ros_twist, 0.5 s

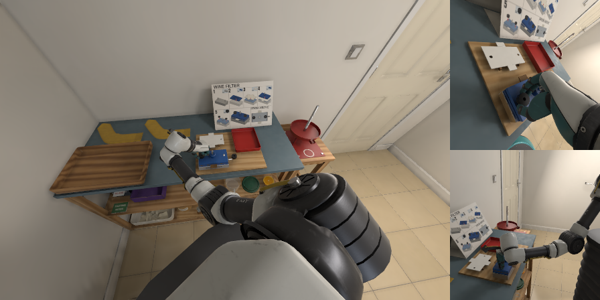R 520 -285 891, 0 0 -100, 2 -100 0, 24, tips 15 27 124, 24 66 125, 6 67 125, -10 40 63, -21 39 57. Base. Head -41 50. Camera 52 -53 1539, 49 -42 -77, -65 -76 0

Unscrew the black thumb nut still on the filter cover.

twist: {linear: {x: 0.000, y: -0.001, z: 0.000}, angular: {x: 0.00, y: 0.01, z: 2.00}}
gripper: {position: 0.009}
thumb: {thumb_x: -0.002, thumb_y: -0.003, thumb_z: 0.002}
index: {index_x: -0.001, index_y: 0.001, index_z: 0.000}
middle: {middle_x: 0.000, middle_y: 0.001, middle_z: 0.000}
ring: {ring_x: 0.000, ring_y: 0.000, ring_z: -0.010}
little: {little_x: 0.001, little_y: 0.001, little_z: -0.005}
cmd_vel: {linear: {x: 0.000, y: 0.000}, angular: {z: 0.000}}
head: {pan: 0.00, tilt: 0.00}
